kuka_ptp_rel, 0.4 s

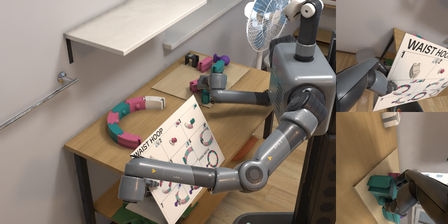R joints -22 17 -6 125 -41 -92 20, 332 -456 47, -39 -60 -70, 83 -55 1, 32, tips 16 21 123, 26 70 125, 6 70 125, -14 65 121. L joints 45 48 -15 60 97 -104 13, 581 301 148, -67 -55 -50, -74 44 51, 0, tips 17 -39 124, 24 -52 125, 6 -53 124, -13 -54 121. Torso joints 613. Camera 510 1409 1205, 1 -82 -57, -100 0 -2

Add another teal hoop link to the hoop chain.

R: PTP_REL {A1 3.63, A2 0.50, A3 2.18, A4 5.87, A5 1.35, A6 -6.38, A7 -7.10}
R: GRIP(17.0)
R: SET_index({index_x -1.0, index_y -2.1, index_z -1.2})
R: SET_middle({middle_x 0.0, middle_y -2.7, middle_z -0.5})
R: SET_ring({ring_x -0.4, ring_y -5.3, ring_z -1.8})
L: PTP_REL {A1 0.02, A2 -0.01, A3 -0.01, A4 -0.05, A5 -0.01, A6 0.00, A7 -0.03}
